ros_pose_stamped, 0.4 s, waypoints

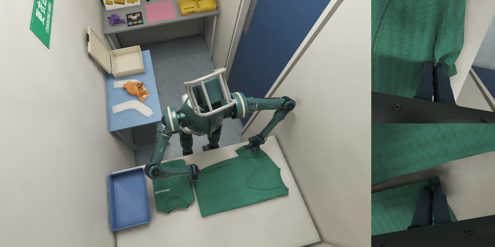R 336 -139 15, 0 0 -100, -100 1 0, 5. L 228 367 14, -1 0 -100, -100 0 1, 4. Base. Camera 532 -202 1505, -39 6 -92, 22 97 -3
right_pose: {position: {x: 0.3358, y: -0.1389, z: 0.0146}, orientation: {x: -0.703, y: 0.712, z: 0.000, w: 0.001}}
right_gripper: {position: 0.0046}
left_pose: {position: {x: 0.2276, y: 0.3667, z: 0.0143}, orientation: {x: 0.706, y: -0.708, z: -0.002, w: 0.004}}
left_gripper: {position: 0.0043}
base: {forward: 0.0000, left: 0.0000, turn_left: 0.000}

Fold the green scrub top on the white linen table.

right_pose: {position: {x: 0.3381, y: -0.1393, z: 0.0146}, orientation: {x: -0.702, y: 0.712, z: 0.000, w: 0.000}}
right_gripper: {position: 0.0063}
left_pose: {position: {x: 0.2304, y: 0.3675, z: 0.0178}, orientation: {x: 0.706, y: -0.708, z: -0.002, w: 0.004}}
left_gripper: {position: 0.0066}
base: {forward: 0.0001, left: 0.0000, turn_left: 0.000}
